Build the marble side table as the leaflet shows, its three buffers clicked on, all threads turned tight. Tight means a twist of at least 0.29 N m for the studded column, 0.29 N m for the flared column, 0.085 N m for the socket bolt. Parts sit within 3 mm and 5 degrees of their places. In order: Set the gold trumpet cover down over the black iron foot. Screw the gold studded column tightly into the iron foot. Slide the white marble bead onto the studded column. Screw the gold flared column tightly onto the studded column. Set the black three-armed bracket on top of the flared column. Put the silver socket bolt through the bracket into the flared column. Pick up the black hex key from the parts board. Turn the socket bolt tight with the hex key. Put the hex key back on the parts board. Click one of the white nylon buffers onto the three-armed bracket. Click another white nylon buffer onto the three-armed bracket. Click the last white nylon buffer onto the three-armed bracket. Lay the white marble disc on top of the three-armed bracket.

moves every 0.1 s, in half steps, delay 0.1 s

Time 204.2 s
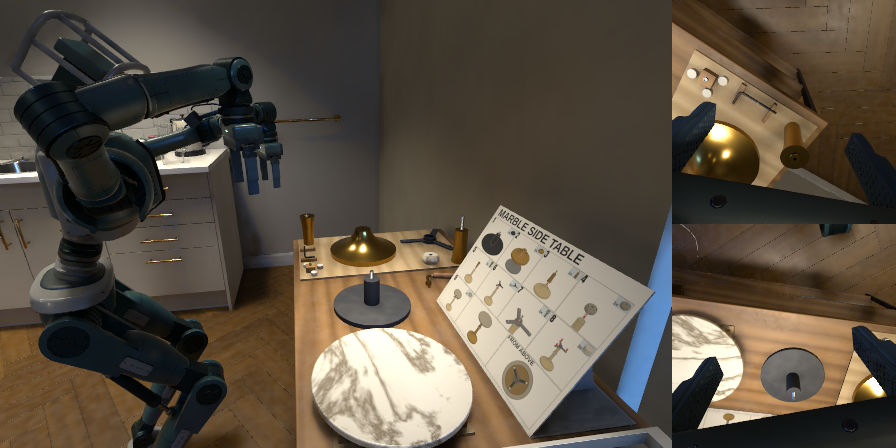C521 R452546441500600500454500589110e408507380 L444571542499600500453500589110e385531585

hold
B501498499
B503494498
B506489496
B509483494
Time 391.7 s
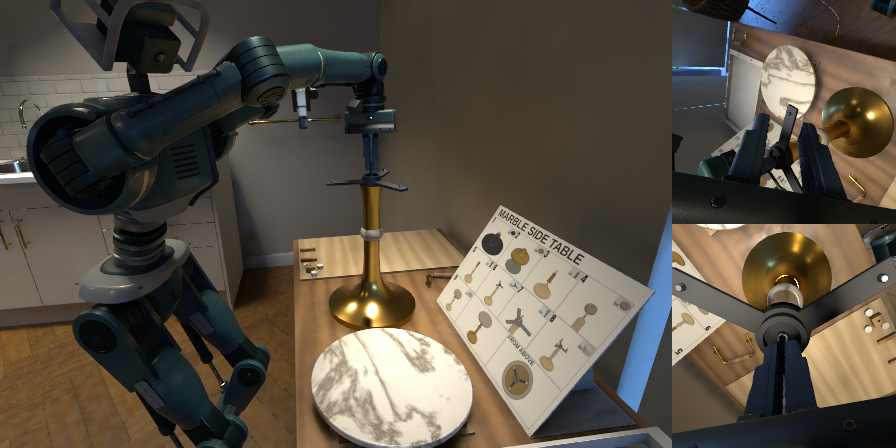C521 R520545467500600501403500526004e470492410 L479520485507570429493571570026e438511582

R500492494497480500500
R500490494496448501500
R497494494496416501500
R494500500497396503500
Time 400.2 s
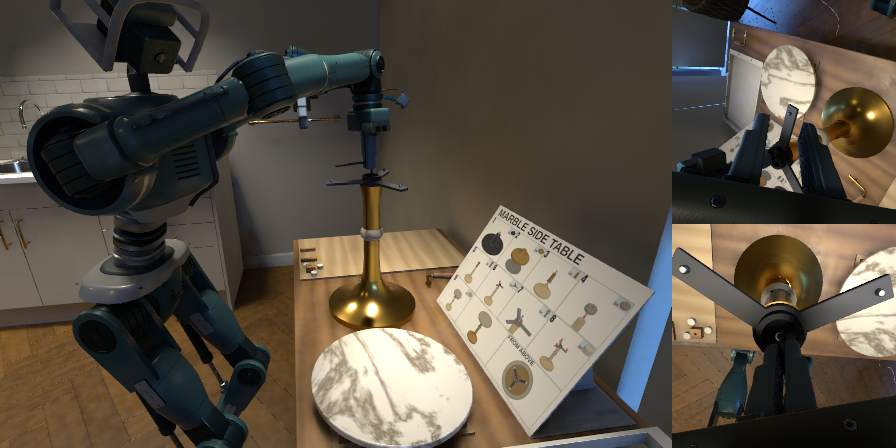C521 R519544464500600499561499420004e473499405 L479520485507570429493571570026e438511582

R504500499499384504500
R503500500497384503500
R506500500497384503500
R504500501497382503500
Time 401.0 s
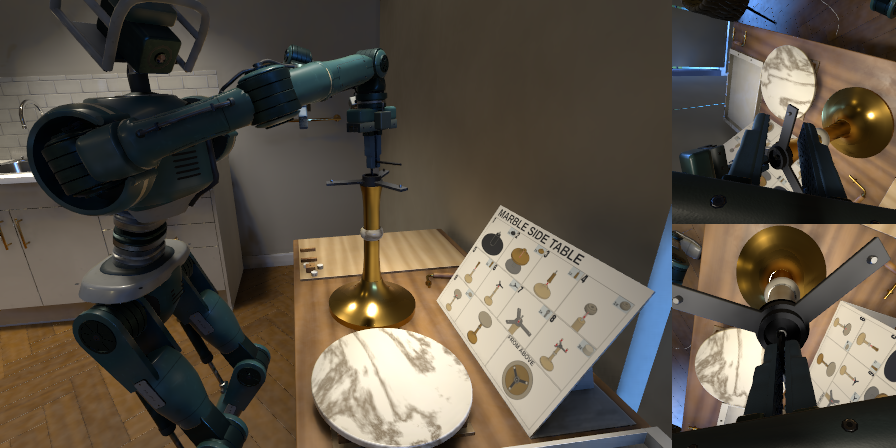C521 R521544464500600500565500576004e474502407 L479520485507570429493571570026e438511582

R501500504497384503500
R501500504497384503500
R499500504497392503500
R499504504499434501500
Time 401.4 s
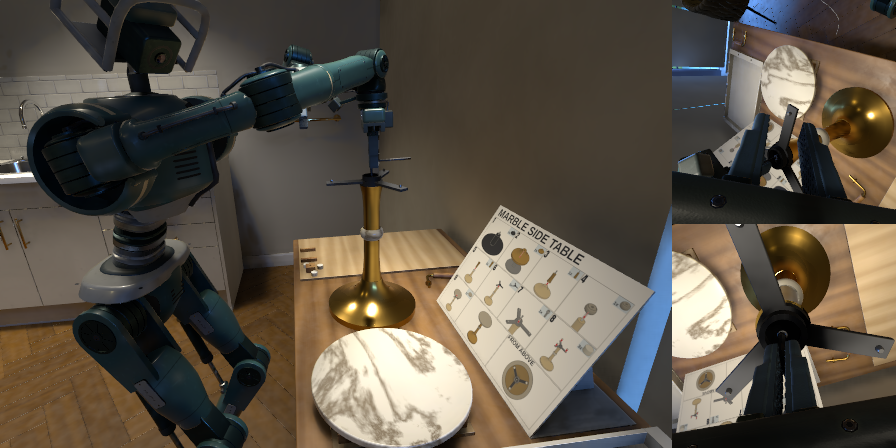C521 R521544465500600500483500598004e474503408 L479520485507570429493571570026e438511582

R499508501500476500500
R500510500
R501510499
hold
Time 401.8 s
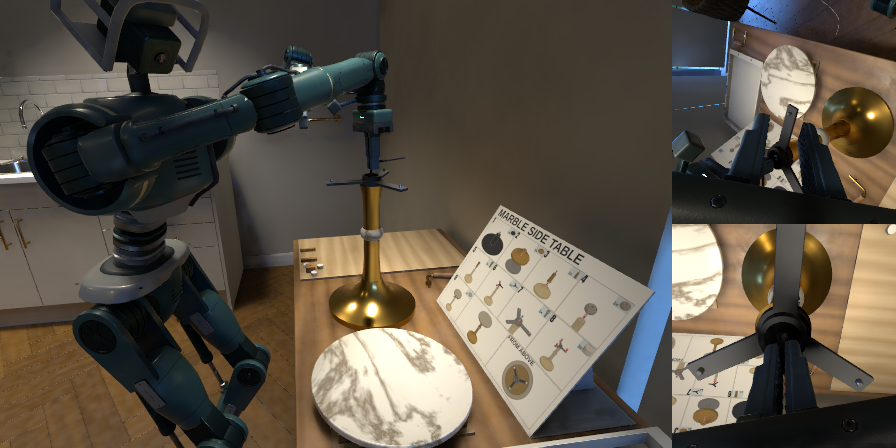C521 R521545465500600500463500593004e474504408 L479520485507570429493571570026e438511582

hold
R500506497500546500500
R501506496501592499500
R500506494503608497500
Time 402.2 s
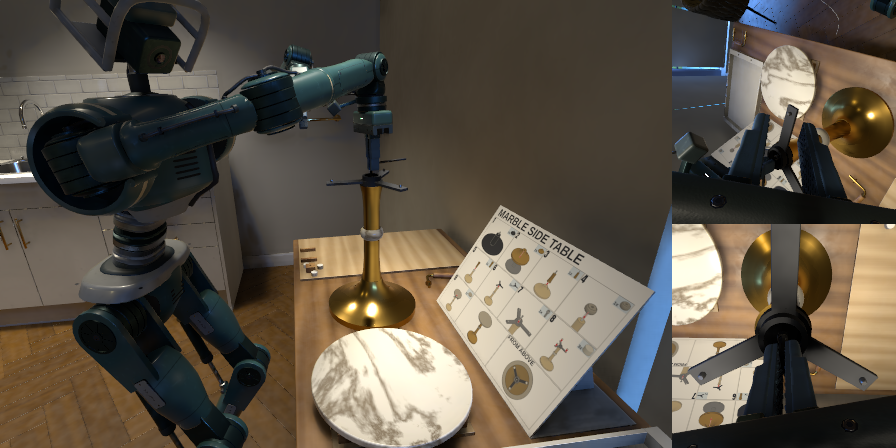C521 R521546465500600500476500597004e474504408 L479520485507570429493571570026e438511582

R500506494503610497500
R499506496501610499500e496490493
R497506494501608499500
R496506496503608497500
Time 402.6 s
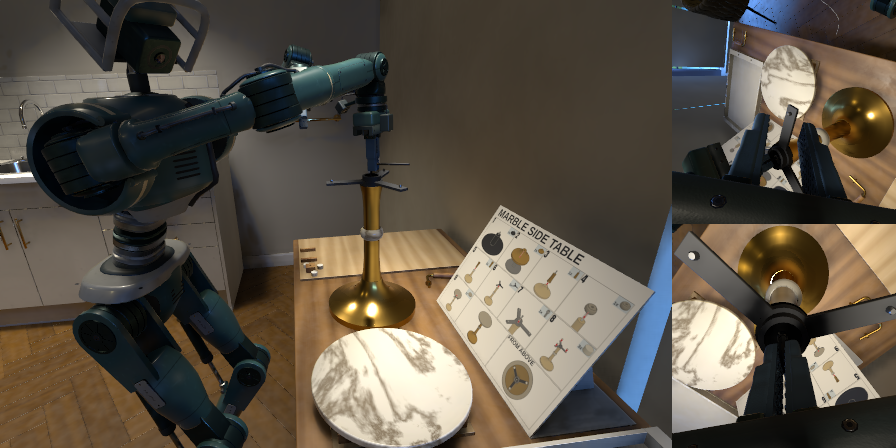C521 R521546464500600500563500578004e474502406 L479519485507570429493571570026e438511582

R496506496503610497500
R497508497501610499500
R496508499501608499500
R496508499501610499500
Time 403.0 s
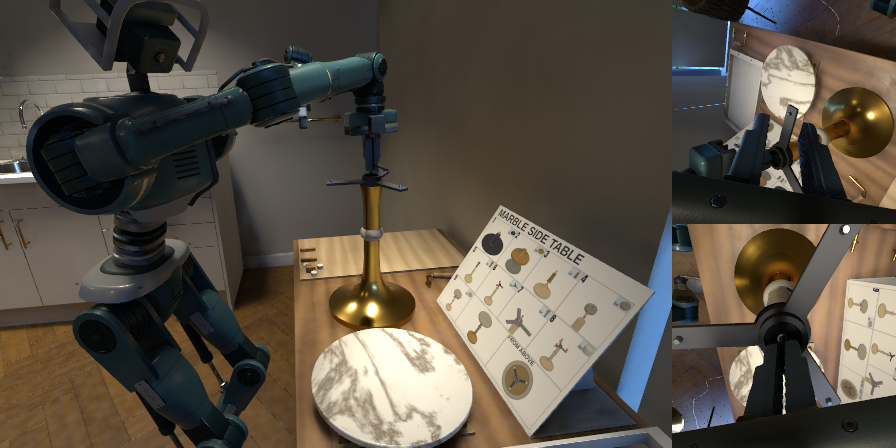C521 R520545463500600500600500507004e474501405 L479520485507570429493571570026e438511582

R496508499503610497500
R497508500500608497500
R497508500501608499500
R499508501501610499500
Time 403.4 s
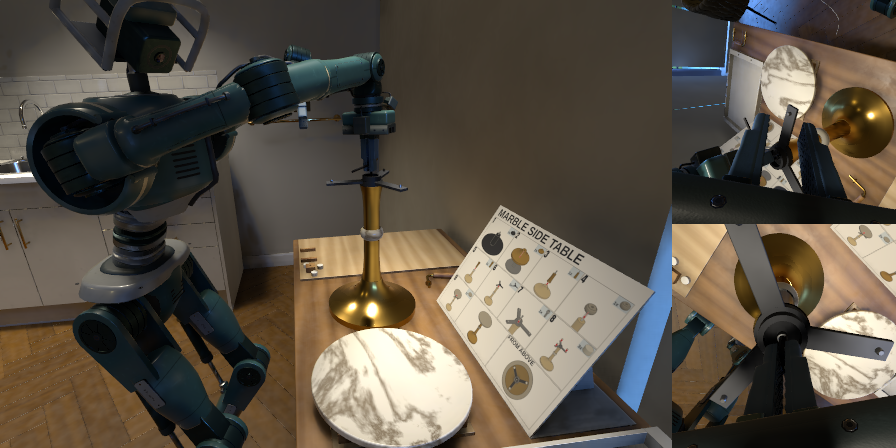C521 R519545464500600500573500431004e473499404 L479520485507570429493571570026e438511582

R499508501501610499500
R500508503500608497500
R501508501500608497500
R501508501501608499500e494488508
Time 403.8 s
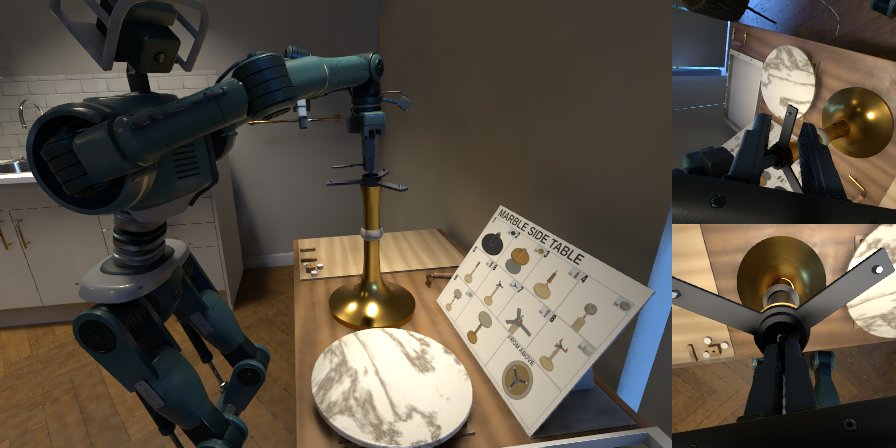C521 R518545465501600500499500400004e473497406 L479520485507570429493571570026e438511582

R503508500501608499500
R504508499501608499500
R504508499501604499500
R504508499499580499500
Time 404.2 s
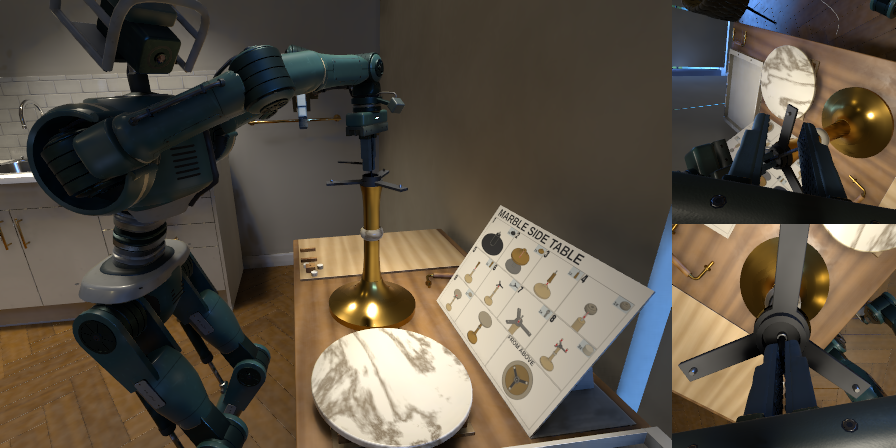C521 R518545466500600501427501432004e472495407 L479520485507570429493571570026e438511582

R504508496497552500500
R504508496499540501500
R503508494500538500500
R503508494499538499500
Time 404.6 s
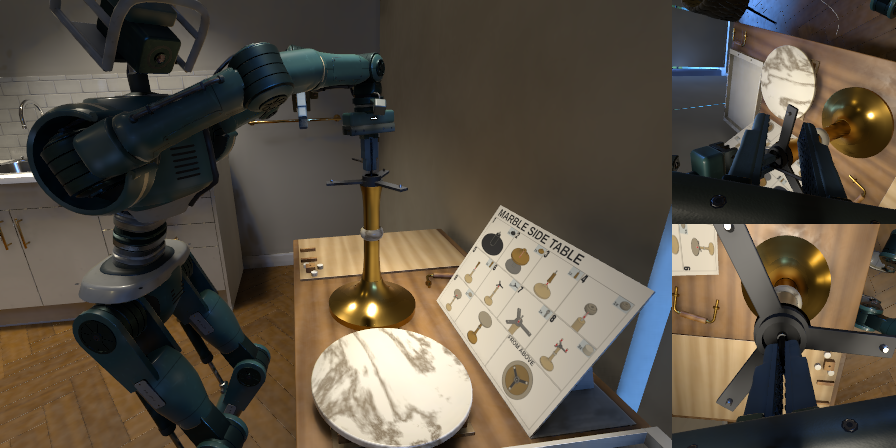C521 R519545466500600501407500462004e471495408 L479520485507570429493571570026e438511582

R503508494499542499500
R506508494499566499500
R506508494500588500500
R504508493500562500500
